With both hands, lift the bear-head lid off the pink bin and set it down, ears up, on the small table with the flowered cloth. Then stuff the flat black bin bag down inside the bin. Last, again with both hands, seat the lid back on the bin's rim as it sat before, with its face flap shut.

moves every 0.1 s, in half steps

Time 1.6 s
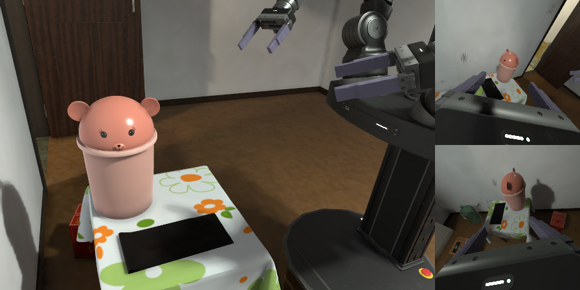C528 R531554512447562443434511574110e641471562 L558545403412537530529492595110e676467415

hold
R500504500 L500504500
R500518500e500518500 L500518500e500518500
R500534500e502536501 L500534500e502536501
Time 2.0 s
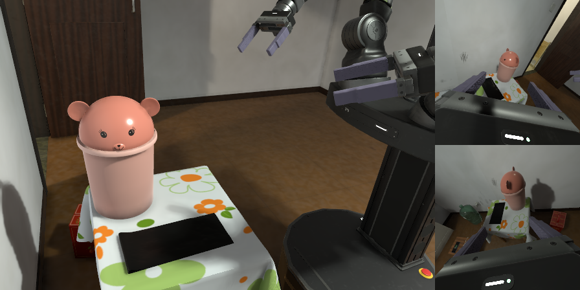C528 R531557512447563443434511574110e641473563 L558548403412537530529492595110e675468414

R500546500e499544502 L502546501e498544499
R500550500e495542505 L500550500e493542496
R500546500e498540501 L500546500e497542497
R502540501e501540498 L500540500e502540501
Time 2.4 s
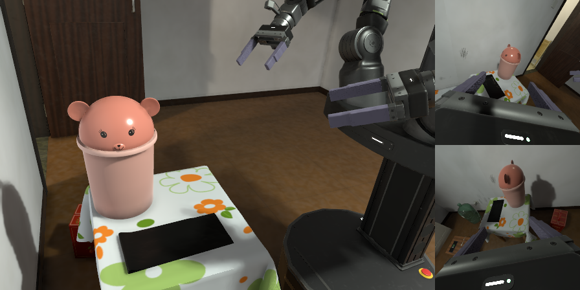C528 R531568512447562443434511574110e640482563 L558558402412537530529492595110e674478414

R502536501e502540499 L502536501e503540503
R500528500e507540496 L502528501e509540506
R500512500e507526496 L500512500e509526506
hold
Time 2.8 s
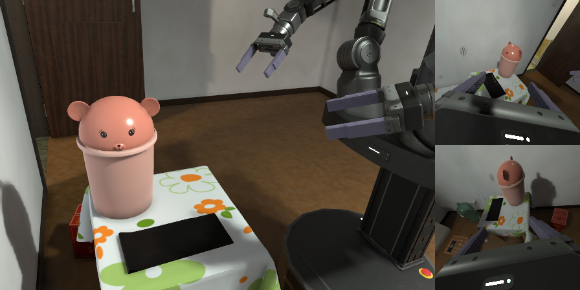C528 R531572512447562443434511574110e642490562 L558563403412537530529492595110e676486415

hold
hold
hold
R489496501499502502460 L496510499499500496460
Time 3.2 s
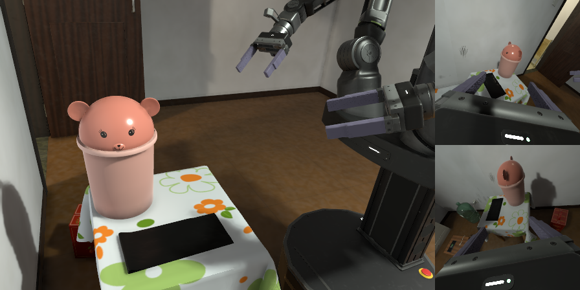C528 R531572512446562443434511574110e642490562 L558563402412538530529492595110e676485415

R473490501501502504460 L490520497498498491460
R452484500502504507460 L481532493498496485460
R434478499502508509500 L472546488497496481460
R416470496503510511460 L459560485494494476460
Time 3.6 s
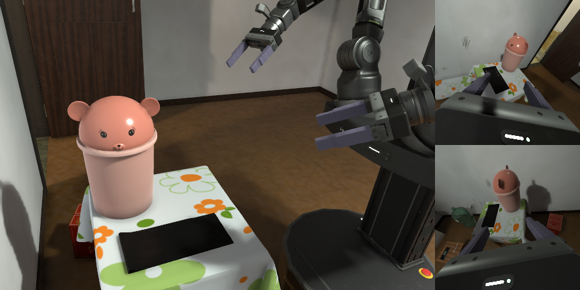C528 R519568512441560446437507577093e635489563 L553572400417549527525491596084e670485412

R404466495503510513460 L448568484491490471460
R399464490503510513460 L441568487487488472463
R398464485503512513463 L433564488484486475500
R400466480503512513500 L425554493482482483500
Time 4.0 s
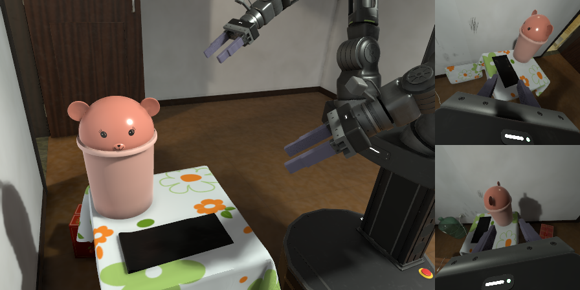C528 R496561509432556453443499582057e619486561 L538587397427567514515496599048e654487406

R407468477503510513500 L421542500482482489500
R430474482501508511500 L436528506485486496500e445522475
R453482483500506508500 L460516510490490499500e477532453
R464484486500506506500 L471504507493490502500e491532450
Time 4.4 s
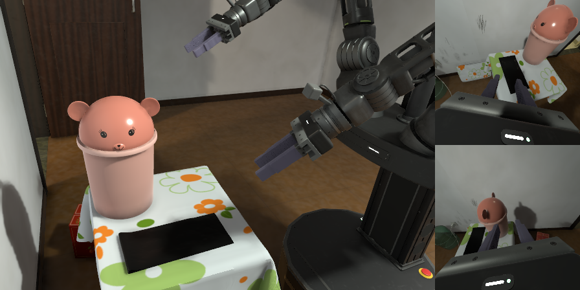C528 R482557505426552457447495585042e607486556 L526593399429570500505505600042e642493400

R467484485501504504500 L465498507493492504500
R461484483501504504500 L460500512492492506500
R441484472500508506500 L443500528491490512500
R424482459502510509500 L424496544489486518500
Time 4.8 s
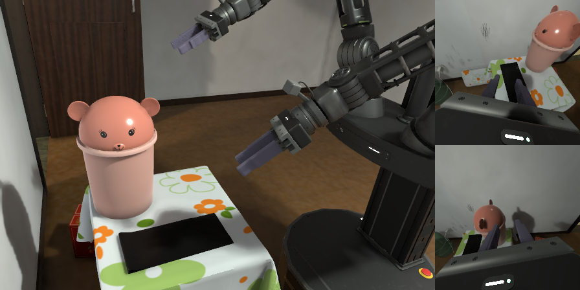C528 R470554500422549461452492587042e599486550 L515594404425565490497512599042e635500393

R418486451502510509500 L417490557489486524500
R421488446500510506500e431524463 L422482568490488528500
R427492441498510506500e430528469 L433478573494490530500
R430498438497512503500 L440478577496492530500
